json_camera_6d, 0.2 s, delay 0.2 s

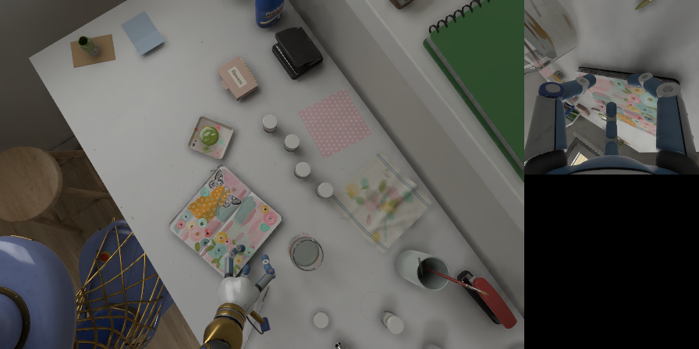R -28 209 690, 21 -44 88, -96 9 27, 52, tips 0 -34 146, 30 17 146, -29 17 147. Camera 759, 0 -12 -99
{"arm": {"position": [-0.028, 0.209, 0.690], "rotation": [0.197, 0.895, 0.400, -0.958, 0.090, 0.271], "gripper": 0.052, "thumb": [0.000, -0.034, 0.146], "index": [0.030, 0.017, 0.146], "middle": [-0.029, 0.017, 0.147]}}

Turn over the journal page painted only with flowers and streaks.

{"arm": {"position": [-0.031, 0.207, 0.691], "rotation": [0.197, 0.895, 0.399, -0.958, 0.090, 0.271], "gripper": 0.053, "thumb": [0.000, -0.034, 0.146], "index": [0.030, 0.017, 0.146], "middle": [-0.030, 0.017, 0.147]}}
